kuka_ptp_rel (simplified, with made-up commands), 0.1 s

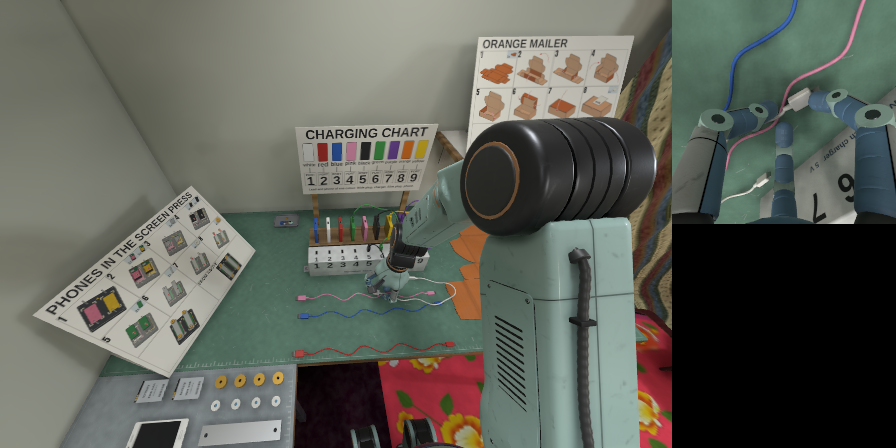R joints 1 26 119 13 24 -20, 412 11 24, 4 9 -100, 99 10 5, 27, tips 0 -16 147, 30 17 146, -13 8 146. Torso joints 244. Base. Camera 55 201 695, 70 -8 -71, -12 -99 0

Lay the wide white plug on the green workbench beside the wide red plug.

PTP_REL {A1 -0.11, A2 0.45, A3 -0.04, A4 0.18, A5 -0.41, A6 -0.10}
GRIP(27.3)
